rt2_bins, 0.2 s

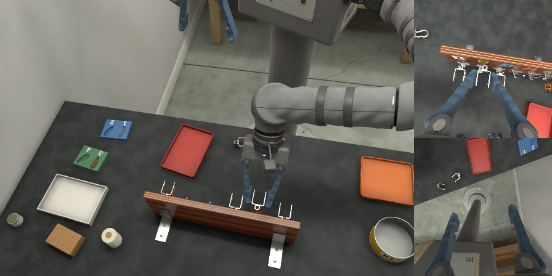R 327 -94 1162, 0 0 -100, 21 -98 0, 124. L 570 211 958, 46 18 -87, 37 -93 0, 29. Camera 857 361 1762, -38 -38 -85, -58 81 -10

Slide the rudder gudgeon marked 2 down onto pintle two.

0 128 128 128 128 128 128 0 128 128 128 128 128 128 255
